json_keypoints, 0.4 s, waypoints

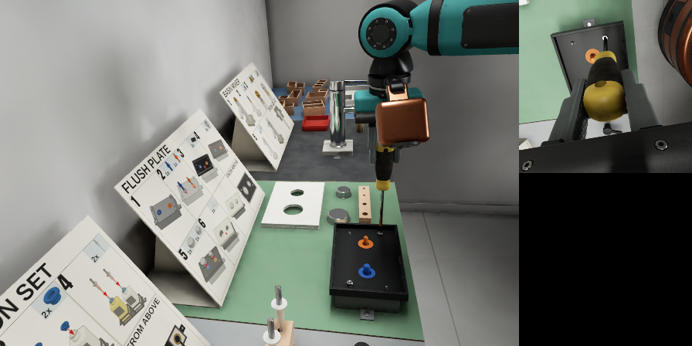R 478 -427 234, 1 0 -100, -95 30 -1, 31. Camera 772 186 552, -8 -89 -45, -98 15 -10
{"arm": {"points": [477.1, -427.0, 353.9, 502.1, -434.8, 234.0, 453.4, -419.4, 233.7]}}

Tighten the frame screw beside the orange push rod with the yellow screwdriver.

{"arm": {"points": [479.0, -427.7, 346.4, 493.0, -443.3, 226.3, 464.1, -411.6, 226.5]}}
